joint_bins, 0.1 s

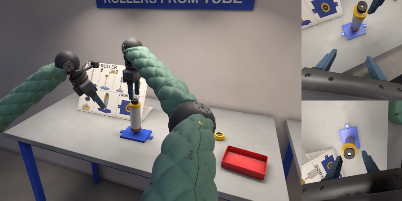R joints 84 -10 -67 48 -111 103 136, 925 263 224, -1 0 -100, -99 -13 1, 52. L joints 45 50 -25 113 -115 96 11, 785 352 226, 41 -23 -88, -48 -88 0, 78. Torso joints 714. Base. Camera 128 -257 633, 80 43 -42, 47 -88 -1

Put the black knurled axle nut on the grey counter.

126 129 127 129 127 125 128 121 128 128 128 128 128 128 128 181 128 128 128 128
